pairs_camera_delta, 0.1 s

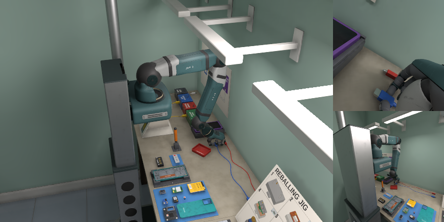R 281 198 1771, 1 75 66, 100 -7 6, 4, tips 19 33 107, 18 59 109, 7 43 67. Base. Camera 1095, -3 -85 -52

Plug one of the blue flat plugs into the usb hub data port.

position x=-1 y=-29 z=-13 rotation rx=+2.3 ry=+1.6 rz=+1.6 grip=-4 thumb thumb_x=+0 thumb_y=+20 thumb_z=-12 index index_x=+5 index_y=-22 index_z=-16 middle middle_x=+0 middle_y=+0 middle_z=-3 | base forward=+0 left=+0 turn_left=+0.0
